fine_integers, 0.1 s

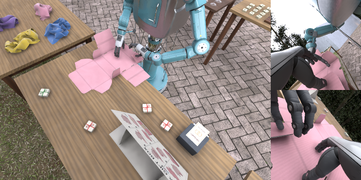R 347 -42 801, -6 -3 -100, 91 42 -6, 83, tips 16 -2 125, 21 96 125, 4 96 126. L 292 56 843, 13 -69 -71, -12 70 -70, 61, tips 15 -9 124, 21 -85 126, 4 -85 126. Base. Camera 900 717 1669, -39 -39 -83, -75 65 4
34652,-4180,80122,-16794,-26181,890,8265,1556,-179,12460,2083,9598,12535,416,9574,12596,29242,5576,84283,-2505,28337,-11608,6143,1469,-887,12424,2090,-8526,12572,400,-8533,12560,0,0,0

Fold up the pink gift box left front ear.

34396,-4251,79521,-16681,-26082,1118,8276,1493,-147,12498,2078,9600,12534,516,9515,12705,29310,4818,83183,-2516,28332,-11606,6105,1569,-987,12524,2084,-8502,12544,407,-8483,12541,-3,-2,0
